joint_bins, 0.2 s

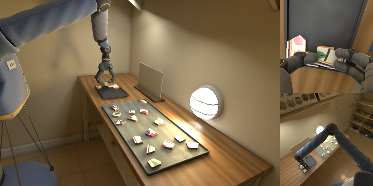R joints 119 -7 -118 96 -56 25 -3, 660 250 60, 0 0 -100, -96 -28 0, 34, tips 0 -29 158, 15 27 160, -15 27 160. Torso joints 516. Base. Camera 472 -1061 519, 31 87 -37, 95 -31 7

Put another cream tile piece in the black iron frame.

127 120 127 122 131 129 113 32 128 128 128 128 128 128 128 128 128 128 128 128 128
